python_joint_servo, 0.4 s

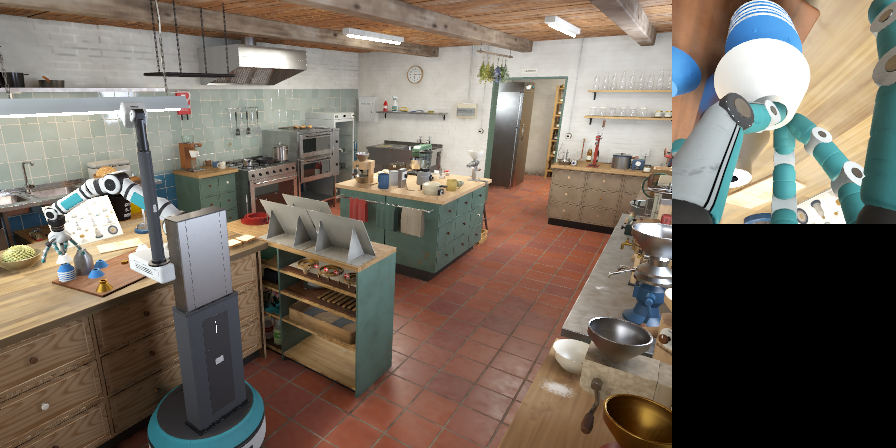R joints -29 50 69 -12 52 49, 707 307 154, 23 -6 -97, 94 -23 23, 4, tips 0 -10 146, 89 -29 145, 6 8 146, -6 8 145, -89 -29 145. Torso joints 795. Base. Camera -1758 1084 975, 59 -75 -30, -78 -62 0
arm.servo_j([-0.498, 0.869, 1.200, -0.203, 0.904, 0.854])
arm.gripper.move(0.004)
arm.move_thumb(0.000, -0.010, 0.146)
arm.move_index(0.089, -0.029, 0.145)
arm.move_middle(0.006, 0.008, 0.146)
arm.move_ring(-0.006, 0.008, 0.145)
arm.move_little(-0.089, -0.029, 0.145)
torso.move(0.795)
base.move(0.000, 0.000, 0.000)

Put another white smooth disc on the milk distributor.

arm.gripper.move(0.008)
arm.move_thumb(0.000, -0.011, 0.146)
arm.move_index(0.089, -0.029, 0.146)
arm.move_middle(0.006, 0.009, 0.146)
arm.move_ring(-0.007, 0.010, 0.145)
arm.move_little(-0.089, -0.029, 0.146)
